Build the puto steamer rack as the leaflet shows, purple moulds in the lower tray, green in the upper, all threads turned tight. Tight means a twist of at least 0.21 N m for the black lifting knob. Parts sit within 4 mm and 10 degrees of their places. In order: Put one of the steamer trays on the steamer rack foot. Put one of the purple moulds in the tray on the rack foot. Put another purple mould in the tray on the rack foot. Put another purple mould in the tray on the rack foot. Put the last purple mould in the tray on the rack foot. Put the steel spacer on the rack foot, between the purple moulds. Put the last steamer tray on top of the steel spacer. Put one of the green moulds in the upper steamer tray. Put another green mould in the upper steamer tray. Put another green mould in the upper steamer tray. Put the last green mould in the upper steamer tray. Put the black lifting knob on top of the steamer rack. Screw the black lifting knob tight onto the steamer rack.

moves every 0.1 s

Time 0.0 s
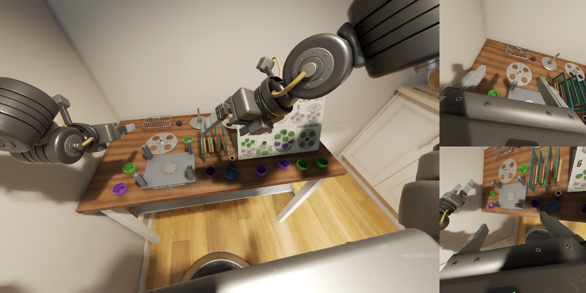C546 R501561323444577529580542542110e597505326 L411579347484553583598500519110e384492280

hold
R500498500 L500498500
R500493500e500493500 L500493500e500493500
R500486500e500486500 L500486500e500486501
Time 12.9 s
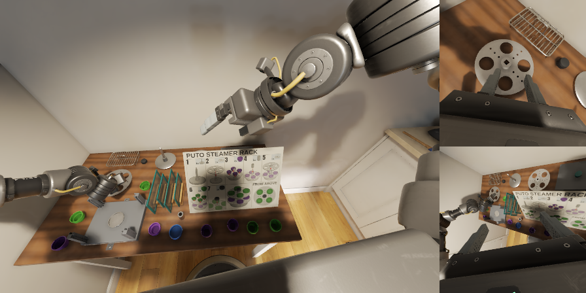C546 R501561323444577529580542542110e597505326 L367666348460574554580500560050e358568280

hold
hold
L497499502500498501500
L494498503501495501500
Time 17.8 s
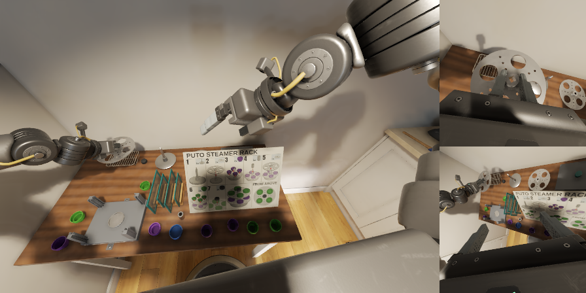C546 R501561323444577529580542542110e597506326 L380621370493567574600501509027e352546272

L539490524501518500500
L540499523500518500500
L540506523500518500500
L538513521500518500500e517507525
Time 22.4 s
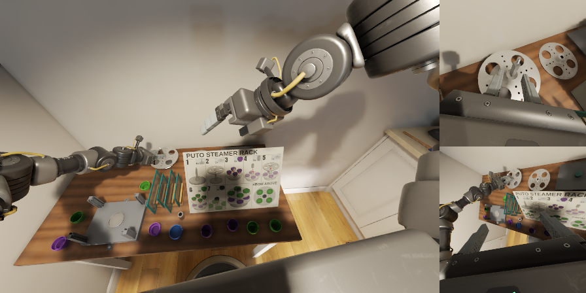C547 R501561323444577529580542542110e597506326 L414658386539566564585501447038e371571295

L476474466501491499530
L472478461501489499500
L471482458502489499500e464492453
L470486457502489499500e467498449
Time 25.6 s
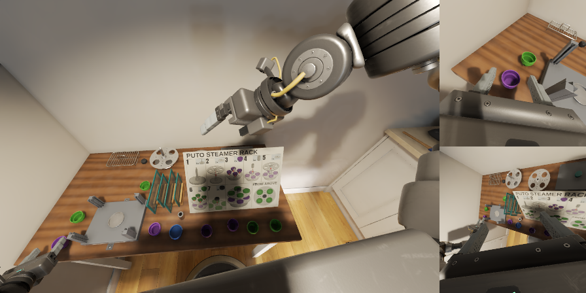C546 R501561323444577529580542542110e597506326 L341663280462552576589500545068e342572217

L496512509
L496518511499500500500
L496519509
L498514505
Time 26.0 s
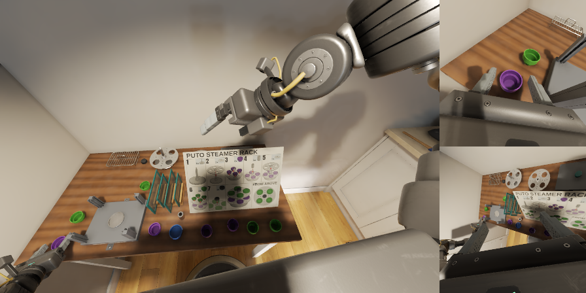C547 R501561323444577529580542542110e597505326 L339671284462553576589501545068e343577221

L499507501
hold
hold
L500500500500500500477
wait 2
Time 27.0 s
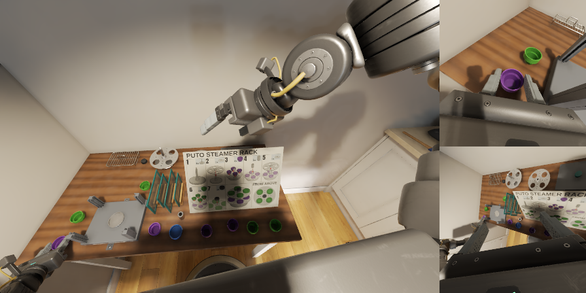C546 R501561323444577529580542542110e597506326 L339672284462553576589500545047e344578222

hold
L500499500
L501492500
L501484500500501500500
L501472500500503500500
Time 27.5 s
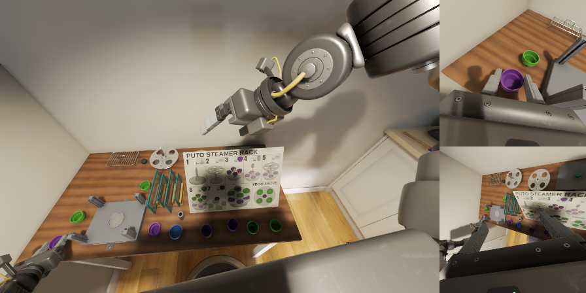C546 R501561323444577529580542542110e597505326 L339667284462553576590501544047e343575220

L502462502500505500500
L505454505500507500500
L508450509500508500500
L513452516500508500500
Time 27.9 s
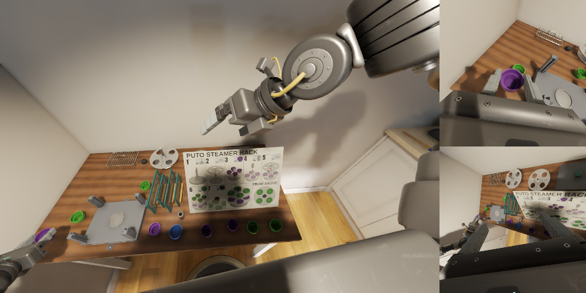C546 R501561323444577529580542542110e597506326 L342647287470553579594501535047e342559210

L518455524500508500500
L524464531500508499500
L528473537500508499500
L530482541500508500500
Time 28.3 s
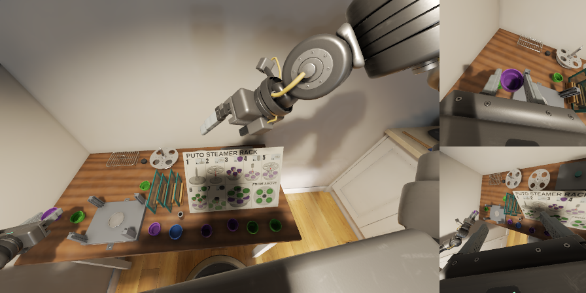C546 R501561323444577529580542542110e596506326 L352633301479553582597501524047e342551205

L531490543500508500500
L532495544501508500500
L533498544500507500500
L533500543500507500500
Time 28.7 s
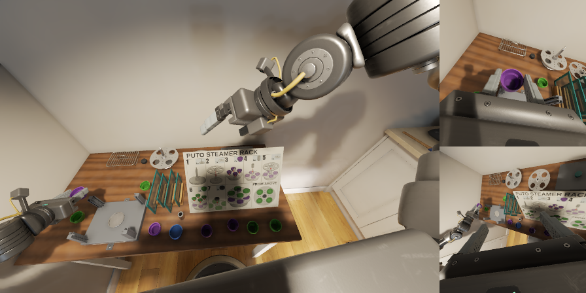C546 R501561323444577529580542542110e597505326 L366631320488553584599501513047e341559216

L533500543500508500500
L533500543500508499500e501517539
L532499543500508500500e504516543
L533499544500508500500e506514545
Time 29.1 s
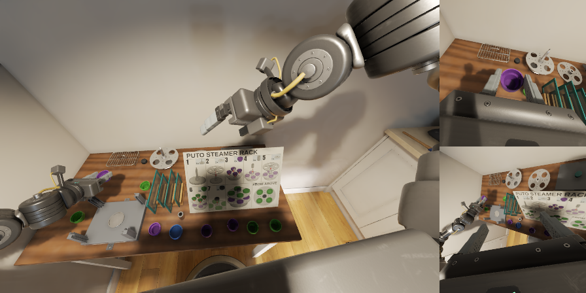C546 R501561323444577529580542542110e597506326 L380631339499553585600501501047e341567233

L533500543500507500500
L533500543500507500500
L533500543500507500500
L533499542500508500500
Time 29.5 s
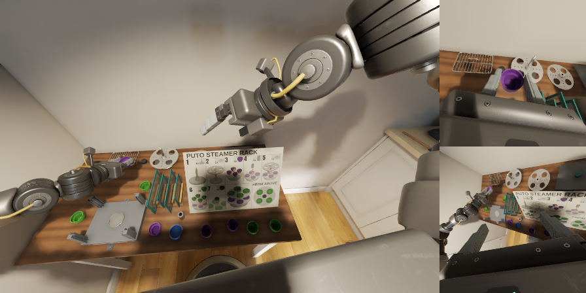C546 R501561323444577529580542542110e597506326 L394632358508553584600501490047e346573252

L533499542500508500500
L533500543500508500500
L533500543500507500500e522503544
L533499543500507500500
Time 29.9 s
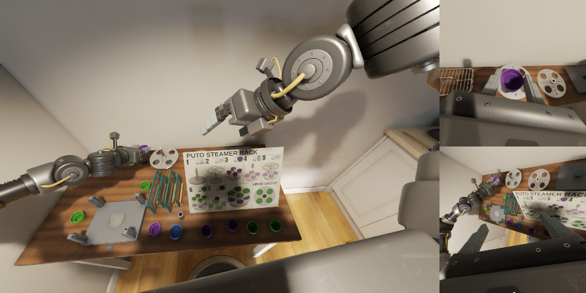C546 R501561323444577529580542542110e597505326 L408631377517553583598501479047e354576271

L533500542500508500500
L533504542500508500500
L530510540500507500500
L526524534500507500500
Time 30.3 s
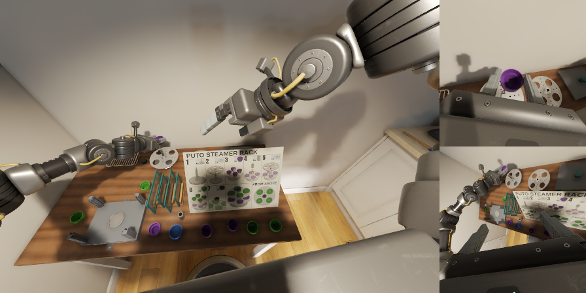C546 R501561323444577529580542542110e596506326 L422634395527553580595500468047e366578287

L521536526500507500500
L512544515500506500500
L505545506500504500500
L500539500
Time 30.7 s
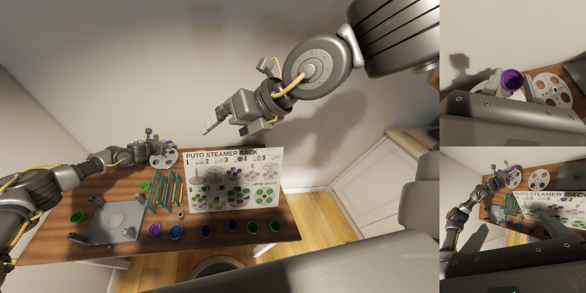C547 R501561323444577529580542542110e596505326 L427653401533553578592500461047e379588295

L499528498
L499516499
L500510498
hold
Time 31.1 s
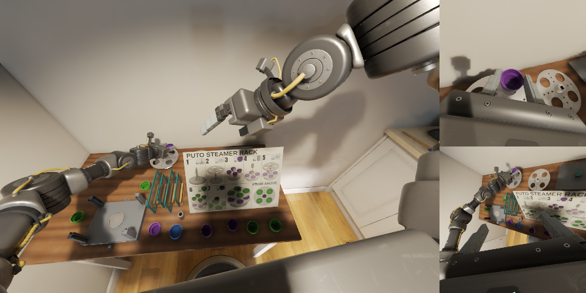C546 R501561323444577529580542543110e596506326 L426657402533553578592501461047e382592295

hold
hold
L502514496
L502521496
L503522497
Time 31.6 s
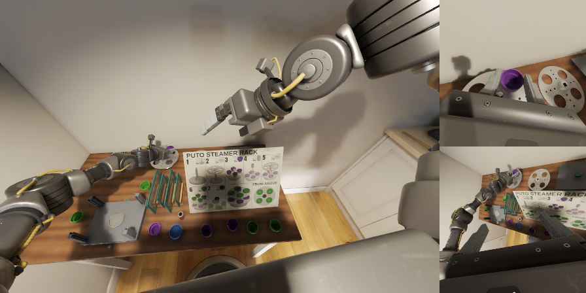C546 R501561323444577529580542542110e597506326 L426662401533554578592501460047e383594295

L502518498
L501514498
L501507498501500500507
L501505498
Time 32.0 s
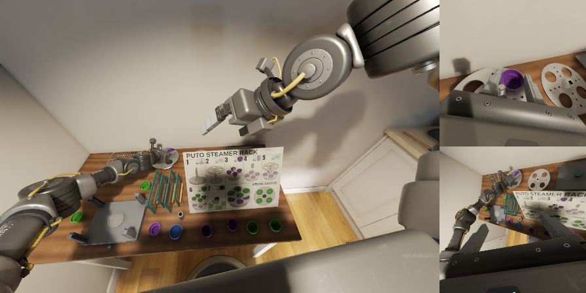C546 R501561323444577529580542543110e596506326 L426666401533553578592501460047e386597295

hold
hold
hold
hold
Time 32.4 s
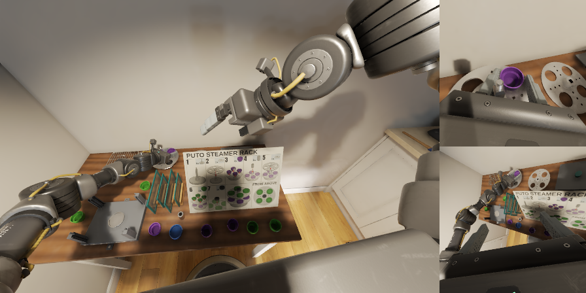C546 R501561323444577529580542543110e597506326 L427667400533553578592501461054e386598295

L499494499
L498485497
L497470495500501500500
L499461491499503500500
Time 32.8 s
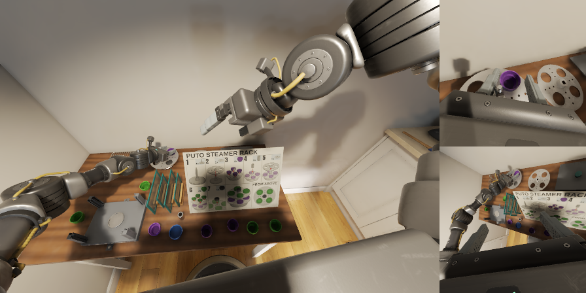C547 R501561323444577529580542542110e597506326 L426658398534553578591501460054e381594293

L505453487499505500500
L511452483499507500514e476468496
L516452481500507500500e479468496
L518452480500507500500e481470494
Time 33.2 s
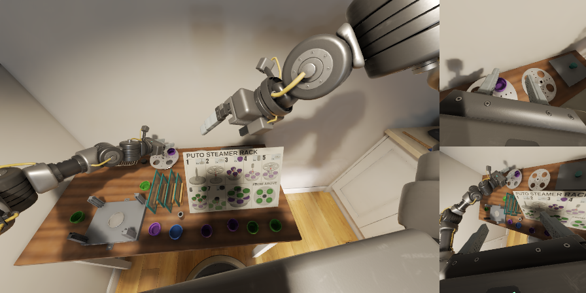C546 R501561323444577529580542542110e597506326 L431638391541554574587501452064e371581291

L519453480499507500500
L519453480499508500500
L521454478499508500500
L522455476499507500500
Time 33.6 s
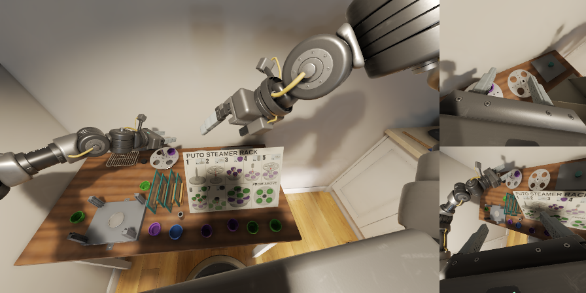C546 R501561323444577529580542542110e597506326 L440618382548554569582500442068e365569289

L525458473499507500500
L526462471499508500500
L529467468500508500500
L532472466500507500500
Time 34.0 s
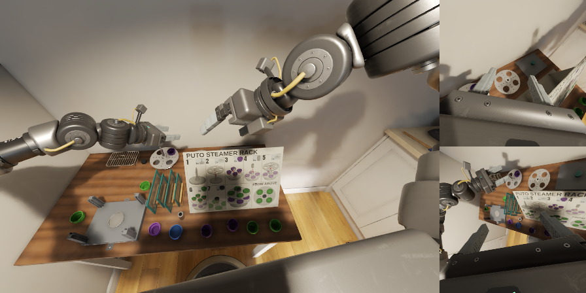C546 R501561323444577529580542542110e597506326 L451603369555555563575500434068e363560288

L535479464499507500500e504483506
L537484463499508500500e506484508
Re500500500 L540490463499508500500
L541496464499508500500
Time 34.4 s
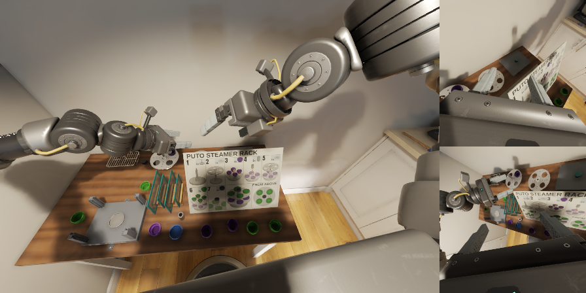C546 R501561323444577529580542542110e596505327 L468597353561555556568500426068e365554292

L543504466499508501500
L544508469500508501500
L544518471500508500500
L541524473499508500500e526519520
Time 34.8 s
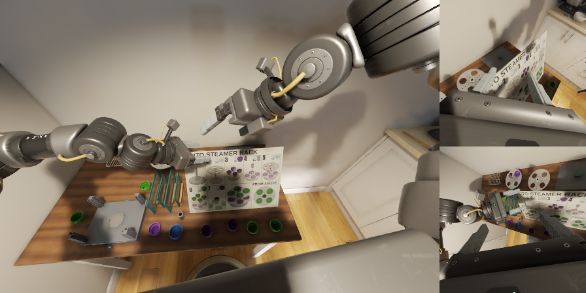C546 R501561323444577529580542542110e596505326 L486602340567556549559500419068e375557301

L535529473499508500500e523523515
L531534472500507500500
L525538470500507500500
L520540469500507500500
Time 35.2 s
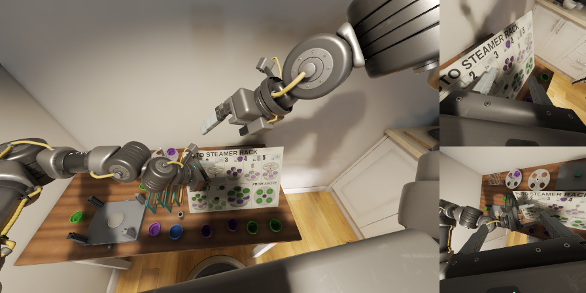C546 R501561323444577529580542542110e596505326 L499617328572557541549500413068e384571305

L516541470500507500500
L513543469499506500500
L511544468499506500500
L510544468500506500500e504544478
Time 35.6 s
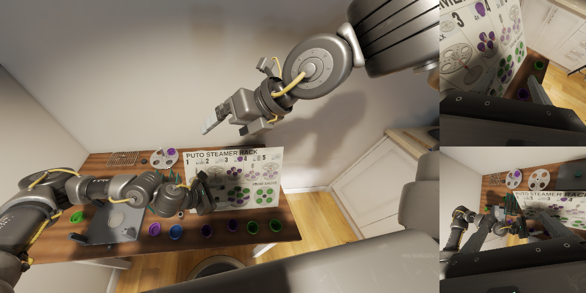C546 R501561323444577529580542542110e597505326 L505636314575557533541499409068e387592299

L509543468500506500500e503540476
L509542468500506500500e504539474
L509541471500506500500e506535475
L510540477500506501500e508530479
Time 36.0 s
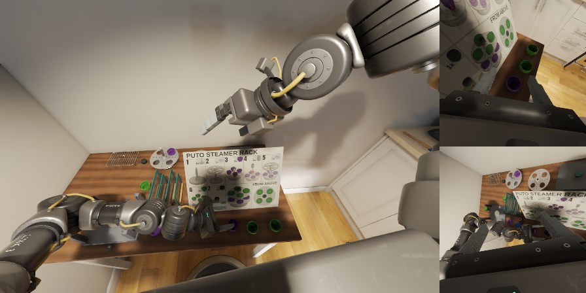C546 R501561323444577529580542542110e597506326 L509654302577558526533499406068e390608289

L507532486500505500500e507521485
L504525492500503500500
L501515497
L500508499
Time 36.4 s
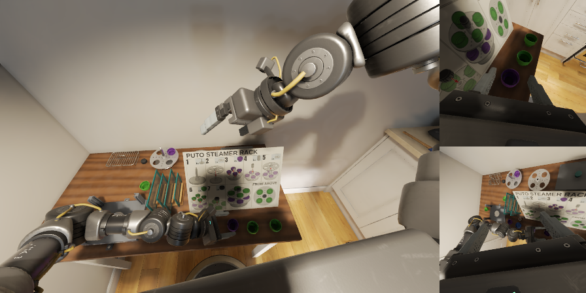C546 R501561323444577529580542542110e597505326 L511663298578558524529499404068e392615283

hold
hold
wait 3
L500500501
hold
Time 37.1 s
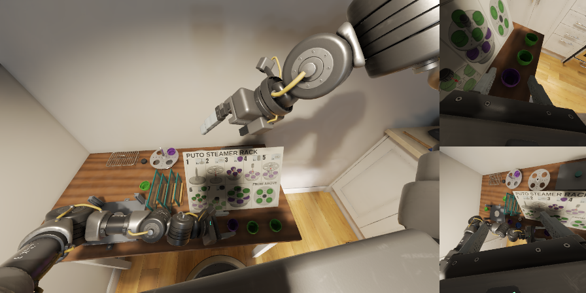C546 R501561323444577529580542542110e597505326 L511664299578558524529499404068e392615283

hold
hold
L505502501500501500500
L509504503
L509509503
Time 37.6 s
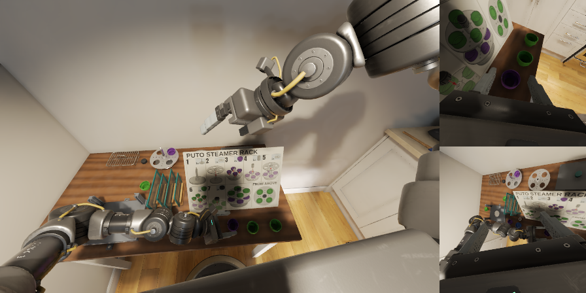C546 R501560323444577529580542542110e597505326 L513664300578558523529499404068e394616284

L508514502501500500500
L506516501
L503514500
L501509500
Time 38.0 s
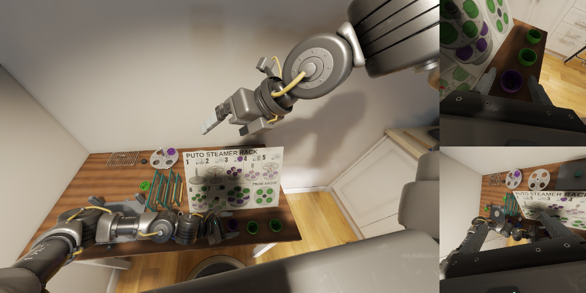C546 R501560323444577529580542542110e597505326 L515671300578558523529500404068e397619283

L501504500
hold
L500501500
L500501500500500500477
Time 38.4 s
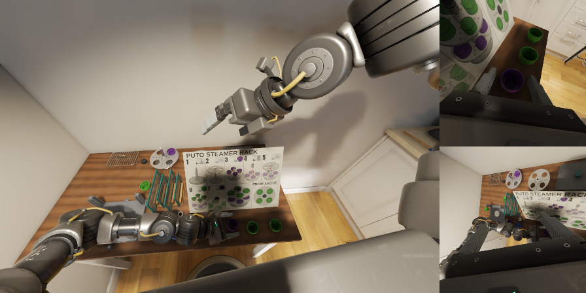C546 R501561323444577529580542542110e597505326 L515672300578557523529500404068e397620282

hold
hold
hold
L499498500
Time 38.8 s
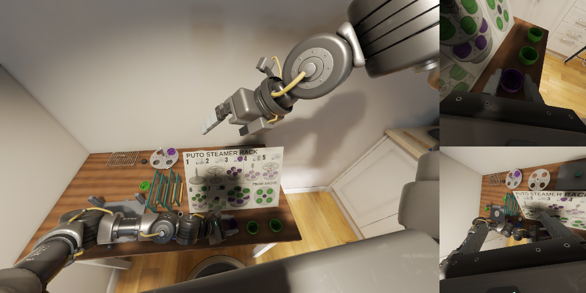C546 R501561323444577529580542542110e597505326 L515672300578557523529500404046e398620282

L499492500
L498484502500499500500
L491476508500497500500
L481470516500495500500
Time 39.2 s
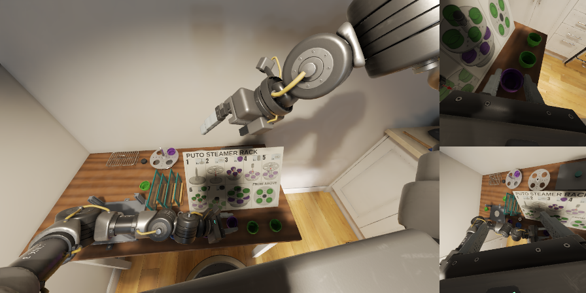C546 R501561323444577529580542542110e597505326 L514666302578557525531500405046e395617284

L473466521500494500500
L468464525500494500500
L465465525500494500500e471465508
L463467525500493500500e469464504
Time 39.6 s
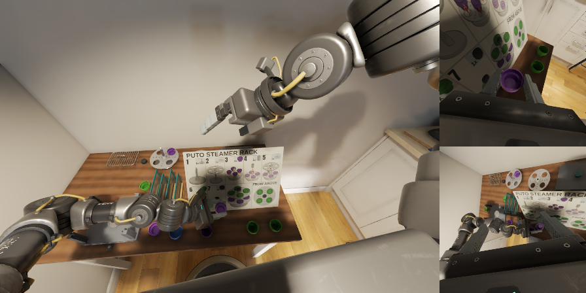C546 R501561323444577529580542542110e597505326 L500651312575558532539500408046e383605287

L460470523500493500500e468466497
L457473521500493500500e467468491
L453477519500493500500e464470484
L450483515500493500500e464473476
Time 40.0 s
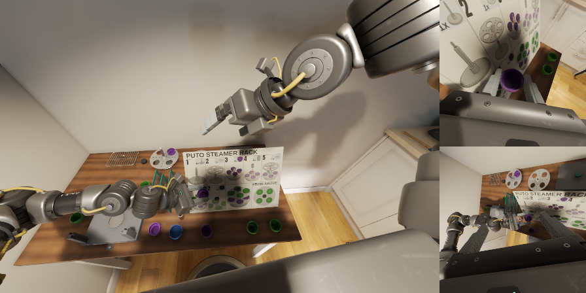C546 R501561323444577529580542542110e597506326 L482639321571558540549500413046e369591283

L447490509500493500500e463477467
L445495506500493500500e465481461
L446498509500493500500e470483462
L448499515500493500500e477483468
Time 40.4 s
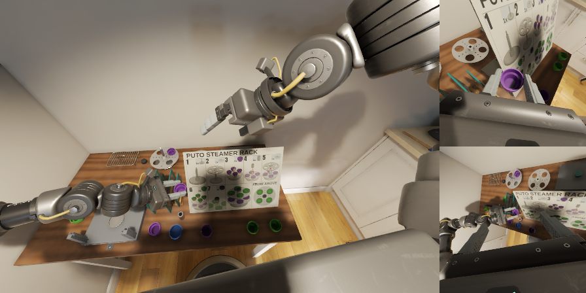C546 R501561323444577529580542543110e597506326 L459636325567558547558500418046e355582268

L454500527500493500500e486485481
L464501539500493500500e495491496
L473502548500492500500e503495510
L480503553500492500500
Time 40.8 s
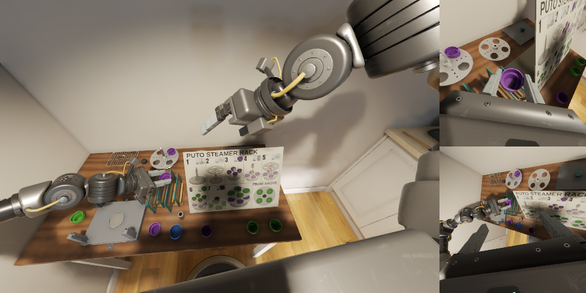C546 R501561323444577529580542542110e597506326 L442636340562557554566500425046e352577265

L480506552500492501500
L476510549501492501500
L471515545501493500500
L468519542500493500500
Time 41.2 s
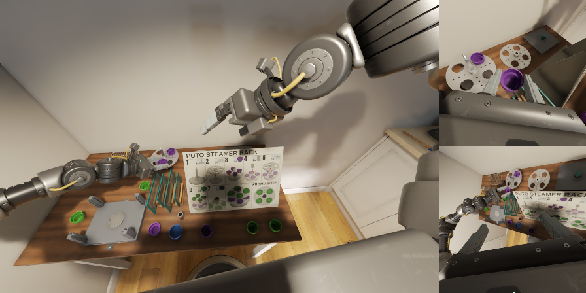C546 R501561323444577529580542542110e596505326 L431641361555557561574500432046e356579272

L466521538500492500500
L465523535500492501500
L465524531500493501500
L468523526501494500500
